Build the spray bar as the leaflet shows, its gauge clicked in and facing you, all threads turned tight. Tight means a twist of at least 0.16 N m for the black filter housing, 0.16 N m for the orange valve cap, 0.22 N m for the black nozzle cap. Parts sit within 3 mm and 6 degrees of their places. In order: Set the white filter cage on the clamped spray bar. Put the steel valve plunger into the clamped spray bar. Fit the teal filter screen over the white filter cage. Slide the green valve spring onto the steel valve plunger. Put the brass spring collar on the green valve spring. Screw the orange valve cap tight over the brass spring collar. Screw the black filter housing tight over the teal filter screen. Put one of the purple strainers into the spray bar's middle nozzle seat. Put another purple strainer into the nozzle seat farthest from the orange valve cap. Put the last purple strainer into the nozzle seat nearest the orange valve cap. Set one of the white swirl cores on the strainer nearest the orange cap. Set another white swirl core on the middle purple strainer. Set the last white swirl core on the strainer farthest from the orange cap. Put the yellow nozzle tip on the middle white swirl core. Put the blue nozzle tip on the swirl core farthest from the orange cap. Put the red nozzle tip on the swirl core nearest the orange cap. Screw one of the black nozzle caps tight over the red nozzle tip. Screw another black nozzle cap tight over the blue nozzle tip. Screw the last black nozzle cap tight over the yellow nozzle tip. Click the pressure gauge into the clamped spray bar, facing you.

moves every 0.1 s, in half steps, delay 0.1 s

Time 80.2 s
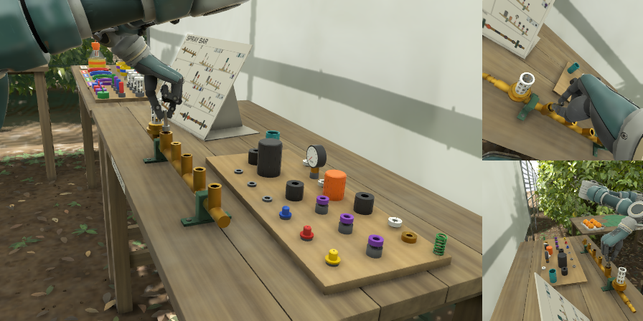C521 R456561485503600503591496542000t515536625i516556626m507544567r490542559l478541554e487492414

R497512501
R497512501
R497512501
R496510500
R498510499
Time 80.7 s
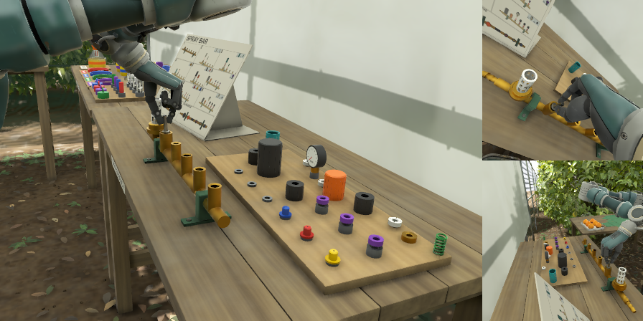C521 R456563485503600503591496542000t515536625i516556626m507544567r490542559l478541554e487494415

R498510499
R497510501
R496510500
R497498501
hold
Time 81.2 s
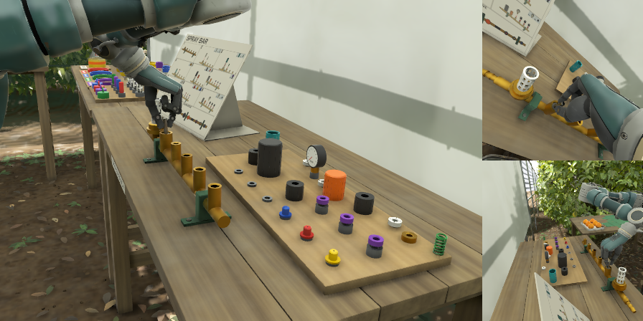C521 R457566485503600503591496542000t515536624i516556626m507544567r490542559l478541554e487495415

hold
hold
hold
hold
R496498500t501504499i501496499m500500499
Rt500502499i500498499
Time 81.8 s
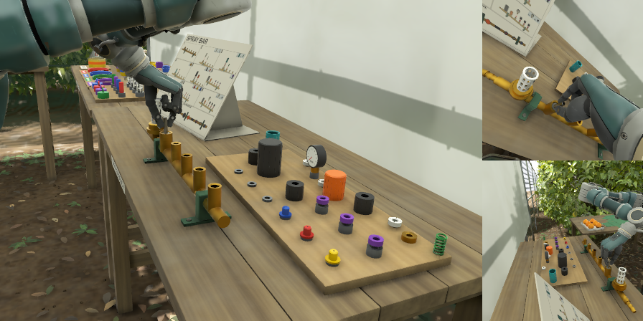C521 R457565485503600503591496542000t515536625i516556626m507544567r490542559l478541554e487495415

Rt500499500i500501500m500500501
Rt500499500i500501500m500500501
R497496501t500498500i500502500
R497494501t500498500i500502500
R498482499t500495500i499506500r500500501l500500501
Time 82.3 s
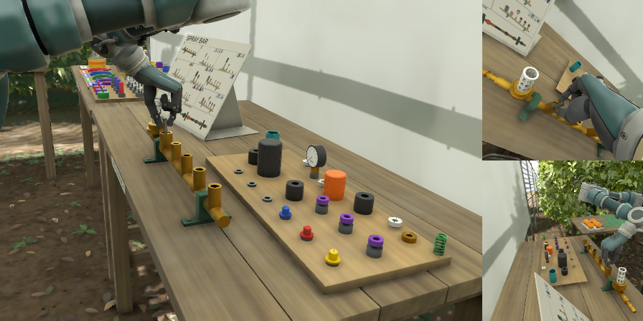C521 R456564485503600503591496542003t515533625i516559626m507544568r490542559l478541554e487494415

R498468499m500499503r500499503l500499502
R503448497m500499504r500498503l501498503
R512442492497500501500t500499500m500499504r500498503l501499504
R525466477497500503500m500500502r500499503l501499502
R537500469496500505500m500500502l500500502
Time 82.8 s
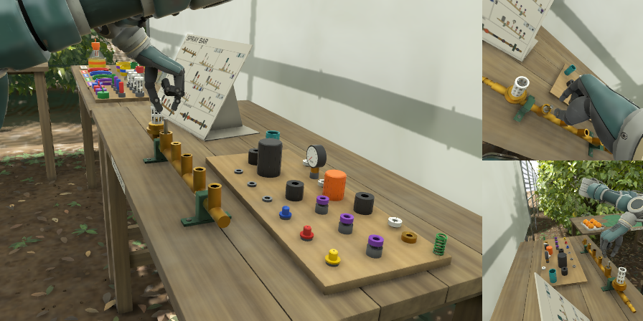C521 R459554483502600502591497542009t515530625i515564626m507543572r490539563l479539558e487489408

R536516471r500500502
R525512479499500504500m499501502l500500501
R508506490r500501501
Rr500501501
hold
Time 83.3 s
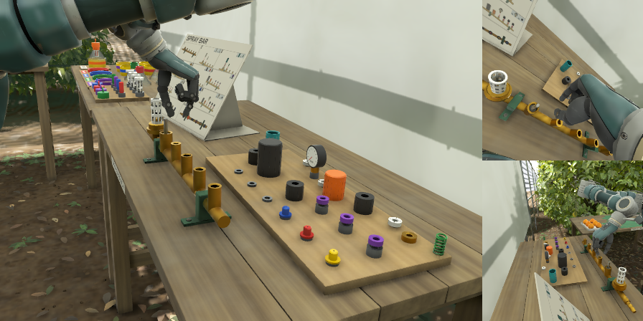C521 R465556478500600500591500542009t515529625i515564626m506544574r490540566l478539559e490491401

R497500501
hold
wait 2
R499500502
hold
hold
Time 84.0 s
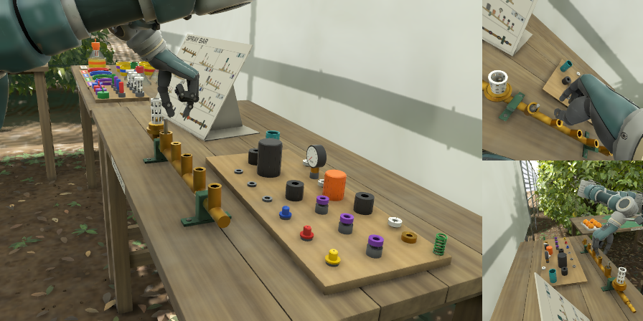C521 R466556478500600500591500542009t515529625i515564626m506544574r490540566l478539559e490491401

hold
Rt500499500i500502500m500500501
Rt500491502i500513502m500501512
Rt500476502i502526502m499510532
Rt500465499i505534499m498538545
Rt500469496i505527496m500558535
Ri506515496m502546515
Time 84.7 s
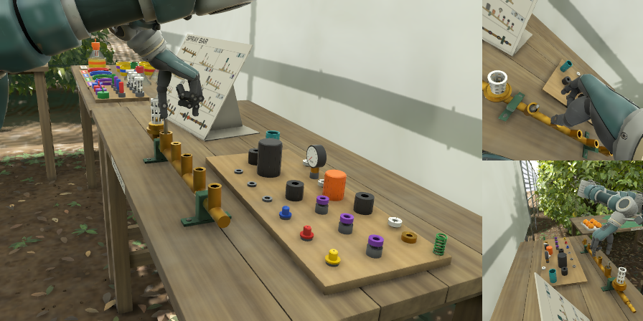C521 R466556478500600500591500542066t515500626i519596627m504567618r490540566l478539559e490491401

Rm502527502
hold
hold
hold
hold
hold
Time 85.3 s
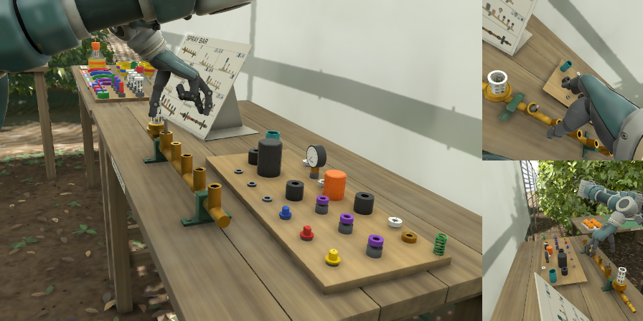C521 R466556478500600500591500542096t515488623i523601626m506606625r490540566l478539559e490491401

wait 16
R513500488500504500500t500508502i501501500m500497500
R529500473500506500500t500514502i501495500m500492500
R550500457500508500500t500517501i501491499m500487500
R565498447500508500500t500512500i500491499m500488500
R576498439500508500500t500511499i500491499m500488500
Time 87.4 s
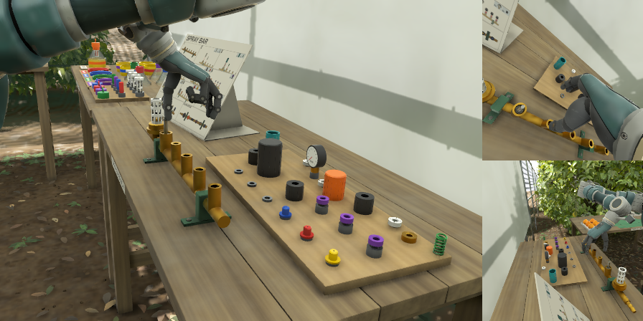C521 R476556470499600500593500537072t515505624i524592625m506594625r490540566l478539559e492492389

R582500435498508499500t500512500i500488500m500488500
R582502435498506499500t500515500i500487500m500488500
R582500435501506498500t500512500i500487500m500488500
R582500435501508498500i500488500m500488500
R582502435500508500500t500501500i500495500m500495500e481514420
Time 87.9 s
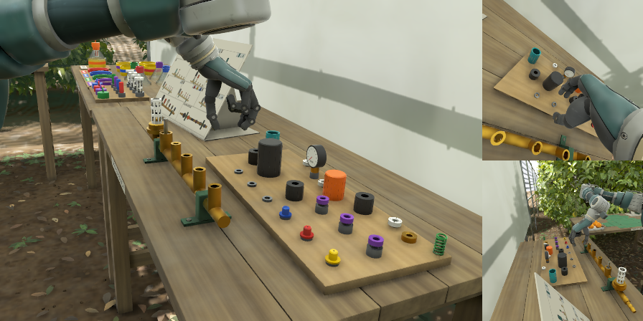C521 R501557452500600500595500531034t515523624i524571625m506573625r490540566l478539559e491497364

R582502435500508500500t500501500i500496500m500495500e478512428
R584502435500508500500t500501500i500499500m500499500r500500499
R582502435501508498500t500500501m500498500r501500500
R582504435501508498500t500502500i500499500m500499500r501500500
R582504435498508499500t501505499i500497500m500497499r500500498l501501498
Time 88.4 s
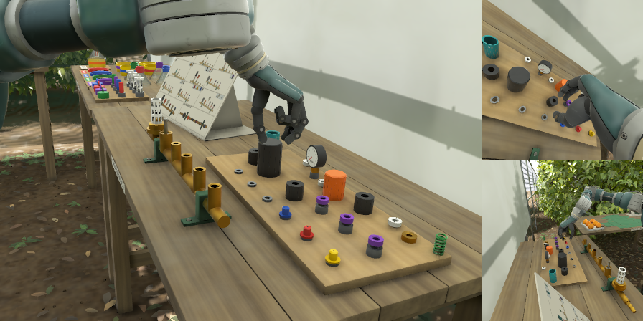C521 R521558437500600501597500525031t515524625i524570625m506570625r491540566l478539559e486501347

R582506435498508499500t500501500i500499500m500499500r499500500l501500500
R582506435500508500500t500499500i500501500l500500501
R582508435501508498500
R584508435501508498500e490508481
R582510435501508498500e493504489
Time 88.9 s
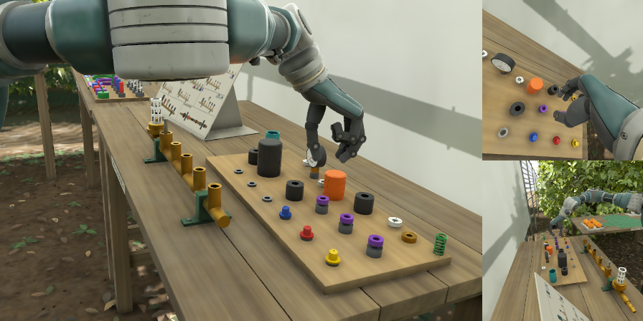C521 R544560420499600500598501518030t515525624i524570625m506569625r490540566l478539560e482505340

R582510435501508498500
R582514435498508499500
R582518435498508499500
R581522438501506498500
R579530438501506498500
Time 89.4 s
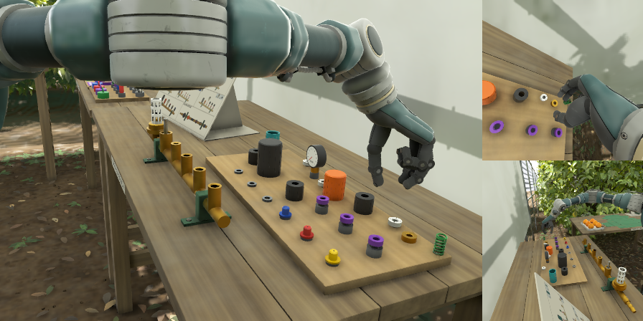C521 R566564403499600500599501511030t515524624i524570625m506569625r490540566l478539560e483507341

R571538441501508498500
R552544458499508497500
R531542475499508497500
R512532492
R501522498
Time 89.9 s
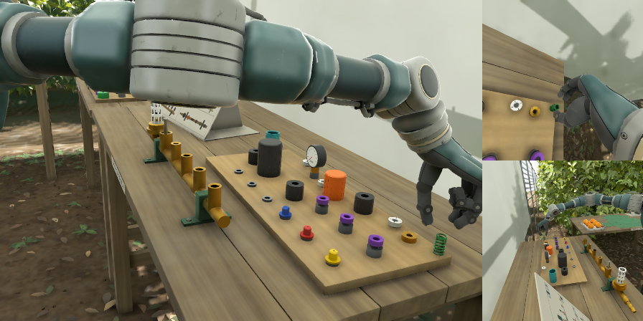C521 R579575393500600500600500505030t515524624i524570625m506569625r490540566l478539560e486511345

hold
R496502500500502500500
hold
hold
hold
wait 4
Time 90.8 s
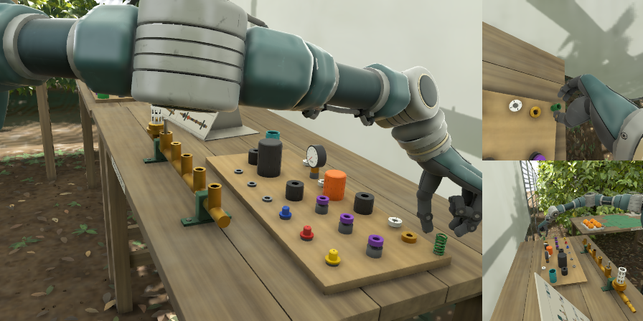C521 R579576393500600500600500505030t515524624i524570625m506569625r490540566l478539560e486512345

R495496502
hold
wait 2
R496508499t500505500i500496500m500495500
R497516497
R497520497i500495500m500495500
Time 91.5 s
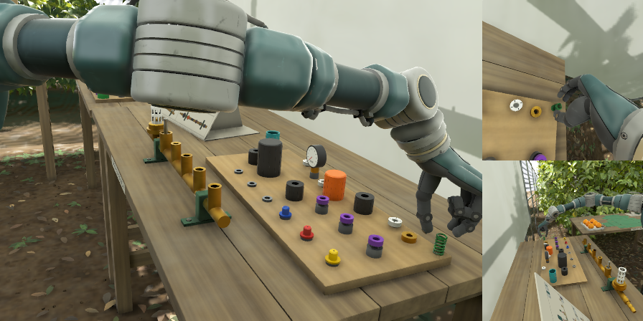C521 R579578393500600500600500505023t515528624i524567625m506565625r490540566l478539560e486512345

R498518499t500504500i500495500m500495500
R497516501t500504500i500495500m500495500
R497510501t500504500i500495500m500495500
Rt500504500i500495500m500495500e501496503
R496496500t500499500i500495500m501500500
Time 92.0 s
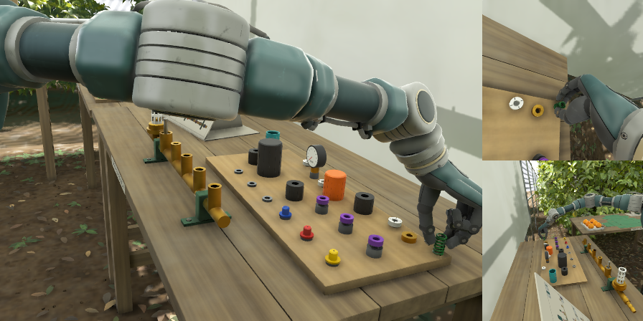C521 R579582393500600500600500505012t515532625i524559625m506559626r490540566l478539560e486513346

R495484502i500495500m500501500
R492472505i500495500
R477454517i500495500
R457444531500498500500t500504499i499499499m500497499
R435442548t500509498i499498498m500495498r500500498l501500498
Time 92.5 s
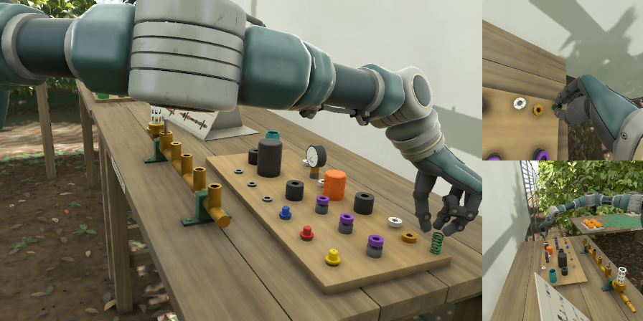C521 R575573396500600500600500505009t515532624i524552625m506560626r490540566l478539560e485510343

R420448560t500502500i500498500m500497500r500500501l501500500e487476482
R413456568t500503501m500496501r500500501e490476488
R410462571m500496501l500500501
R409468573t500504500m500494500
R407468572500498500500t500506500
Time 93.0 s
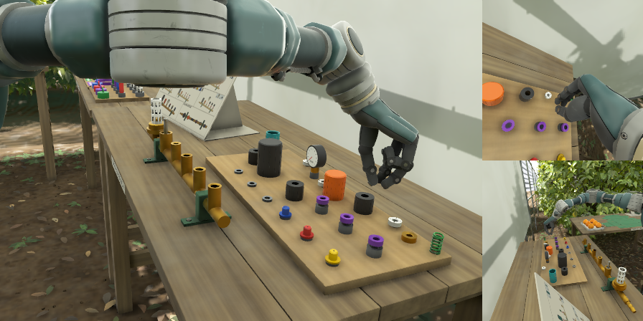C521 R551562414500600500600500505000t515539624i524550625m506551626r490540566l479539560e482505340

R407472572
R407474572t500504499i499498500m500498499r500500499
R406476574t500506498i499497499m500497498r500500497l500500498e514478531
R407478572499498502500t500503499i499498499m500498499e516474538
R407480572t500503499i500498499r500500497l501500498e517474545
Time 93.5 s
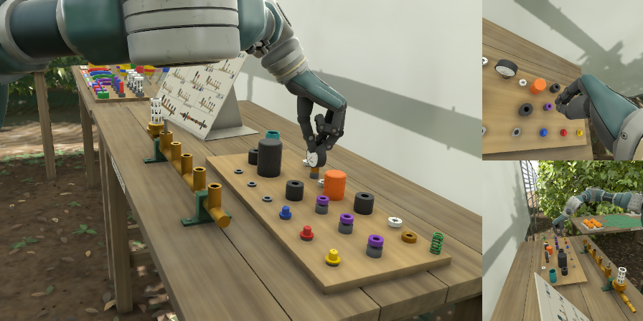C521 R529556430501600500600499507000t515541625i523550625m507550625r490540564l478539558e485500347

R407482572r500501498l501501498
R406482574t500504499
R404484573
R406484574500498500500r500500499l500500499
R407486572
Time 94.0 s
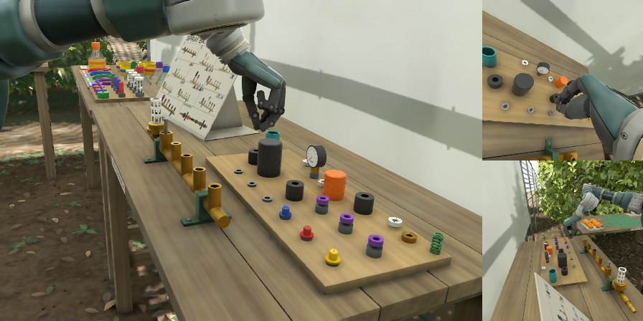C521 R505552449500600500600500507000t515541625i524550625m507550626r490541562l479540556e490494364

R407488572t500503499e511472592
R404490573e505472600
R404490573e499476604
R406494574500498500500e492480608
R406496574e487486610
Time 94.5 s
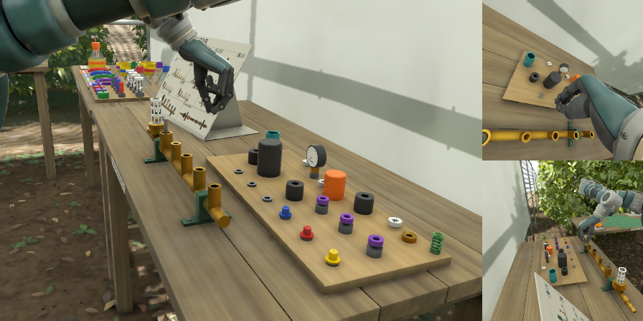C521 R480550467500600500600500508000t515541625i524550625m507550626r490541561l479540555e490487391

R407498572
R410502569e467478605
R419506562e456466595
R437512549
R455516534500498500500
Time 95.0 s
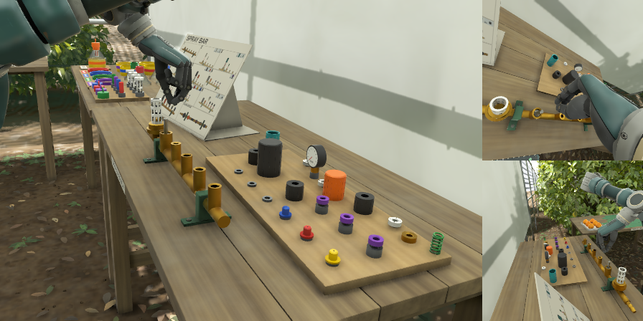C521 R459551483500600500600500509000t515541625i524550625m507550626r490541561l479540555e482482416

R477518517
R492516505
hold
R498502499
hold
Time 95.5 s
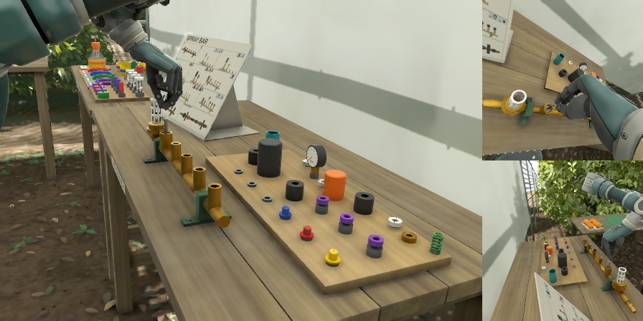C521 R456554485500600500600500509000t515541625i524550625m507550626r490541561l479540555e480484420

hold
hold
hold
hold
hold
hold
hold
R498502499
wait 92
R503482503500494500500t500502499i499499500m500499499r500500501
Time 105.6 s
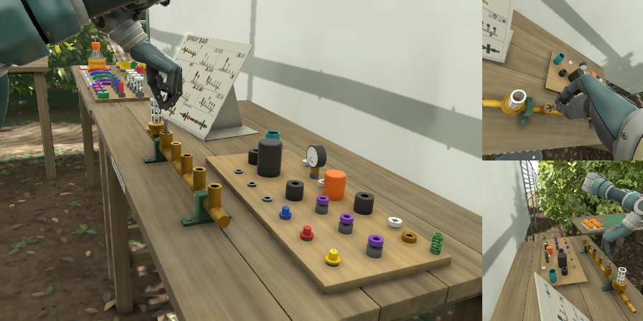C521 R456554485500600500600500509000t515541625i524550625m507550626r490541561l479540555e481484420

R513466505500490500500t500493500i501508501m500509500r500500502l500500502
R541464509500486500500t500480501i502522502m501522501l500499503
R570476518500482500500t500474500i502528500m500528500r500500502
R593488524500480500500t500480500i499521499r500500502l500500502
R600500524500480500500m499510499r500500502
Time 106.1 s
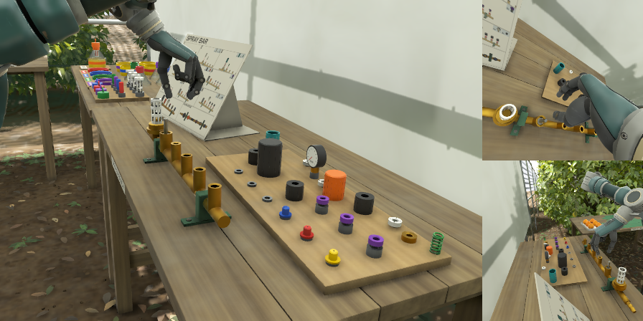C521 R472548490500600500597501525048t515516625i525578626m507579625r490541564l478539559e484483411

R600508524500480500500r500500502
R600512524501480498500l501500501
R599518526501480498500
R599524526503482499500
R597530526502482501500
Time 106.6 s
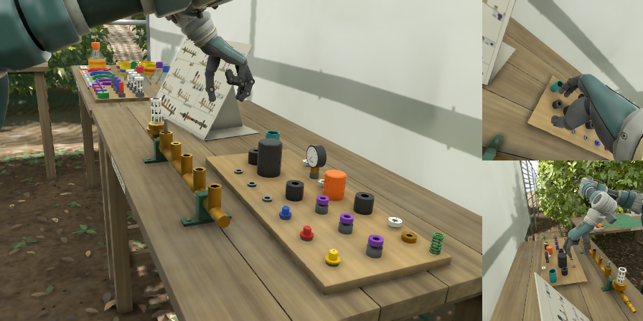C521 R496551496500600500592501539052t515513625i524580626m506580625r490541566l479539560e489490404

R595536525500480500500
R590546523501480498500
R581554522503480499500
R556556515503480499500
R531552509501482498500
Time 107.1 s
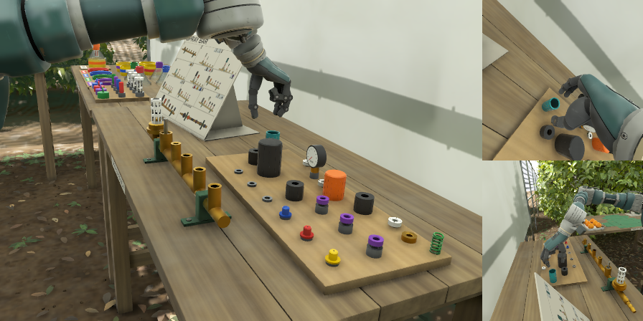C521 R519563501499600500583501555052t515513625i524580626m506581625r490541566l479539560e492501405

R509538505501488498500
R500524504
R497512501
R497504501500500500500
hold
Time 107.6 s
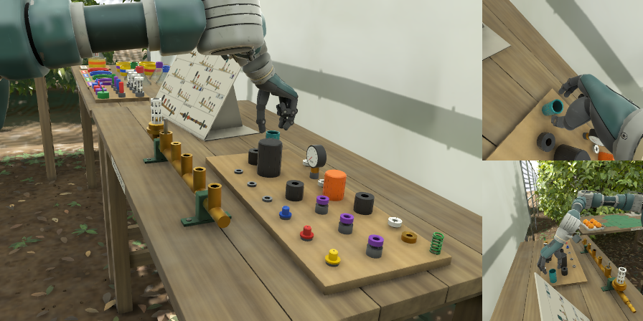C521 R520569502500600500580500560052t515513625i524580626m506581625r490541566l479539560e492505405

hold
R496498500
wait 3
R498508499t500506499i500495499m500495500
R496518499
R496526499t500505500i500495500m500495500
R496526500t500504500i500496500m500495500
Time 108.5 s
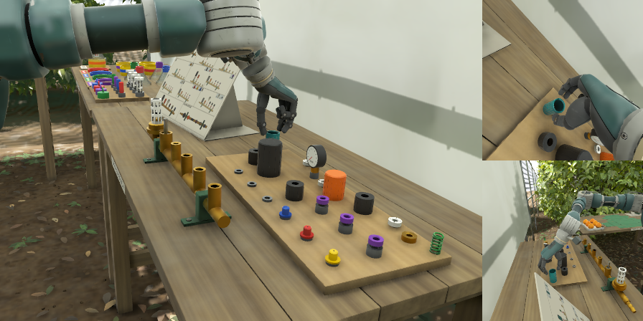C521 R520572502500600500580500560041t515519624i524575625m506576625r490541566l479539560e492506405

R497520501i500496500m500495500
R497510501t500504500i500495500m500495500
Rt500504500m500495500
Rt500504500i500496500m500495500
Rt500504500i500496500m500495500
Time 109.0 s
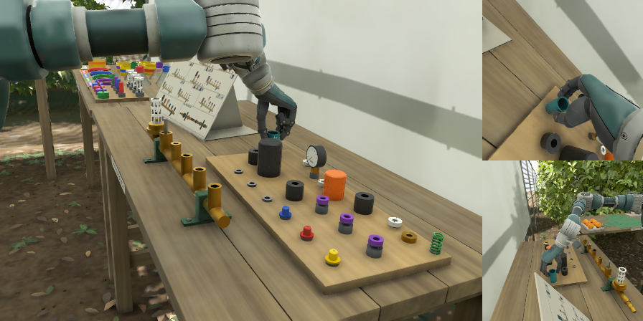C521 R520575502500600500580500560030t515523624i524569625m506568625r490541566l479539560e492508405

Rt500499500i500496500m500501500
Rt500502499i499500500m500499499
Rt500507499i499499500m500497499r500500499l500500499
R496488500t500510498i499498499m500495499r500500497l500500497
R494474500i500497499
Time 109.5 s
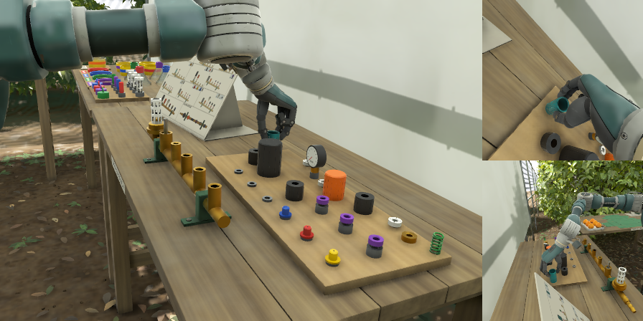C521 R520575502500600500580500560028t515524624i523568625m506568626r490541565l479539559e492508405

R487452501i500496499r500500497l501500497
R474436501m500495498r500500497
R454426504500498500500r500500497l501500498e493452495
R434426505r500500497l500500498
R421430507r500500497l500500498
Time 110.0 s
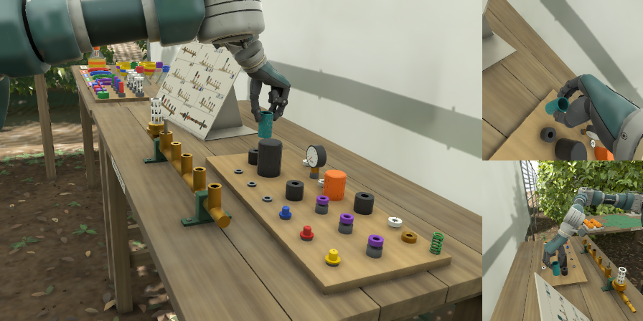C521 R512559502500600500580500560028t515524624i524567625m506568625r490540560l479540555e491498404

R414438508t501509498l500500498
R409446509r500501498l500501498
R405452507
R401456508
R401460508m500494498r499501499l500501499
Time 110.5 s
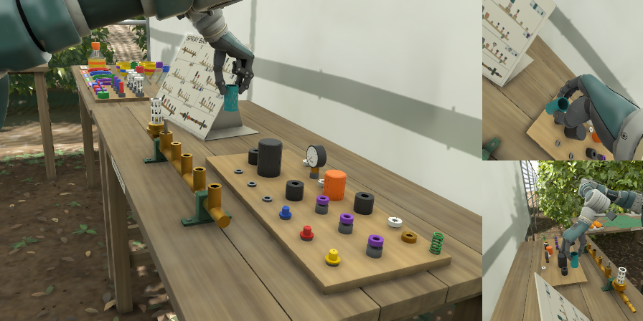C521 R488545503500600500580500560028t515524624i524567625m506568625r490541557l479540552e488488407

R399466507
R399470507500498500500
R397474508r500501499
R397478508
R401488508
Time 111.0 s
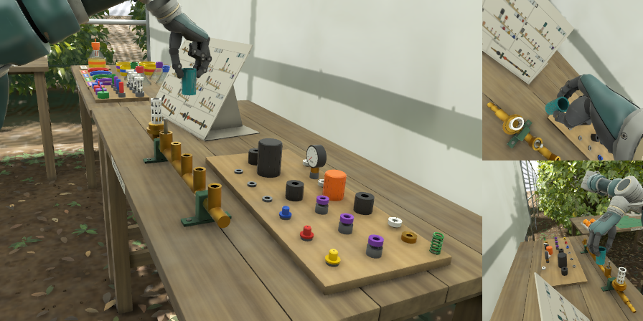C521 R460537505500600500579500561028t515524624i524567625m507568625r490542556l478541551e481480415

R410496507
R430508506
R454518504
R476520502
R491516501
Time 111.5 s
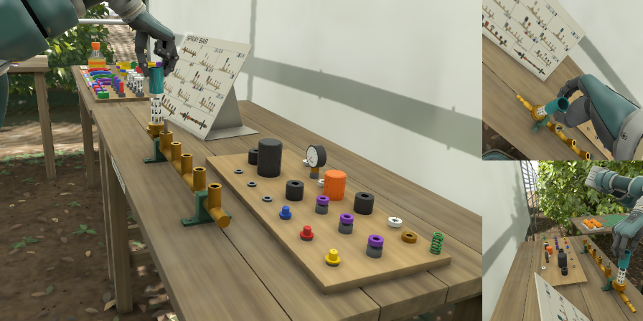C521 R447540506500600500579500561028t515524624i524567625m507568625r490542556l478541551e476478423

R498508499
hold
hold
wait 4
R497502501
R497506501
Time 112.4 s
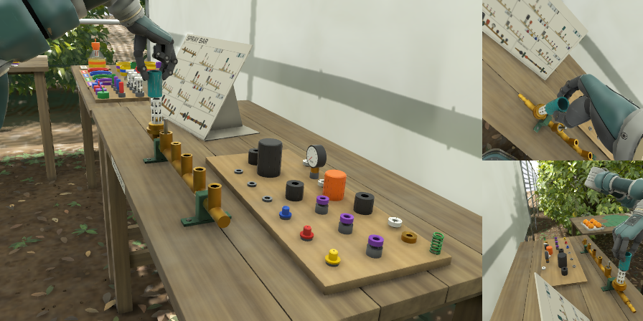C521 R447541506500600500579500561028t515524624i524567625m507568625r490542556l478541551e476479424

R497510501
R497510501
R498510499
R498512499
R498512499
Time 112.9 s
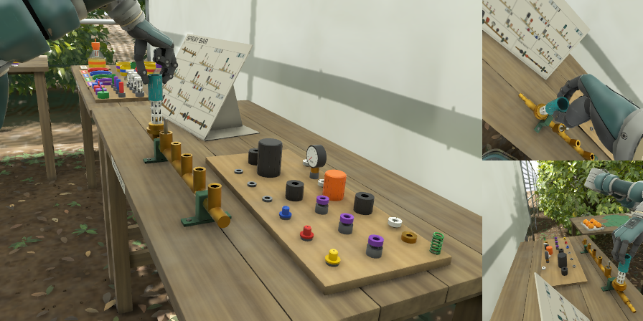C521 R447544506500600500579500561028t515524624i524567625m507568625r490542556l478541551e477480424

R496512500
R496510500
R498512499
R498512499
R498512499
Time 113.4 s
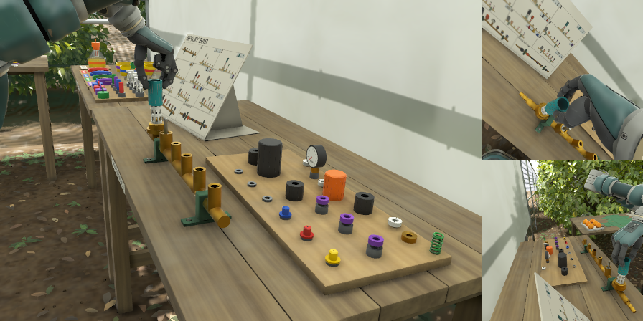C521 R447547506500600500579500561028t515524624i524567625m507568625r490542556l478541551e477482425

R496512500
R496512500
R497510501
R498510499
R498512499
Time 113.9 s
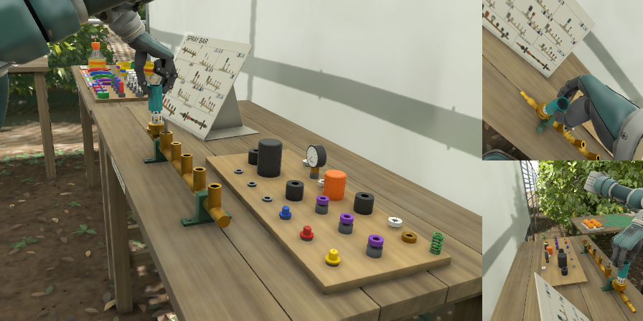C521 R447550506500600500579500561028t515524624i524567625m507568625r490542556l478541551e477483426

R498512499
R497512501
R497512501
R498512499
R498510499
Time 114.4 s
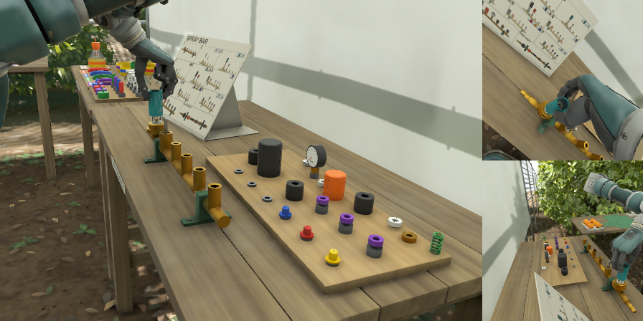C521 R447554506500600500579500561028t515524624i524567625m507568625r490542556l478541551e477485427

R498510499
R498512499
R498512499
R496512499
R496510500
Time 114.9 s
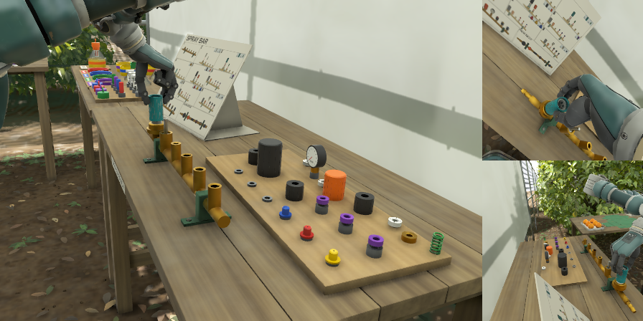C521 R447557506500600500579500561028t515524624i524567625m507568625r490542556l478541551e478486427

R497512501
R497512501
R498512499
R498500499
hold
